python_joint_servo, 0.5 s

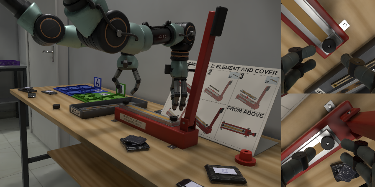R joints 42 -10 56 -8 -98 131, 620 -146 131, 0 0 -100, -58 -81 0, 36, tips 0 -27 145, 12 26 147, -12 26 147. L joints 42 -11 55 -9 -97 -40, 621 134 132, 0 0 -100, -69 73 0, 36, tips 0 27 145, 12 -26 146, -12 -26 146. Torso joints 821. Base. Camera -8 -686 324, 64 74 -19, 76 -65 4
right.servo_j([0.725, -0.177, 0.976, -0.135, -1.705, 2.289])
right.gripper.move(0.036)
right.move_thumb(0.000, -0.027, 0.145)
right.move_index(0.012, 0.026, 0.147)
right.move_middle(-0.012, 0.026, 0.147)
left.servo_j([0.734, -0.198, 0.957, -0.149, -1.695, -0.698])
left.gripper.move(0.036)
left.move_thumb(0.000, 0.027, 0.145)
left.move_index(0.012, -0.026, 0.146)
left.move_middle(-0.012, -0.026, 0.146)
torso.move(0.821)
base.move(0.000, 0.000, 0.000)

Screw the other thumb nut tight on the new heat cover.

right.servo_j([0.728, -0.179, 0.973, -0.137, -1.706, 1.193])
right.move_thumb(0.000, -0.028, 0.145)
right.move_index(0.012, 0.027, 0.146)
left.servo_j([0.534, -0.169, 1.334, -0.136, -1.757, -0.431])
left.gripper.move(0.043)
left.move_thumb(0.000, 0.032, 0.145)
left.move_index(0.012, -0.030, 0.146)
left.move_middle(-0.012, -0.030, 0.146)
